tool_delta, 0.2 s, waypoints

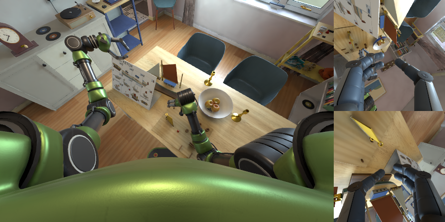R 35 698 355, -53 81 25, -85 -51 -13, 19, tips 0 -19 146, 12 17 146, -12 17 146. L -240 461 584, 84 54 4, 32 -55 77, 24, tips 0 21 145, 12 -20 146, -12 -19 146. Base. Head 0 66. Camera 1689, 0 91 41, 100 0 0

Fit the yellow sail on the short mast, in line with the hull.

R530498503515507475499t500501500i500500500m500499500 L500500500500500500499t500500500i500500500m500500500 B500500500
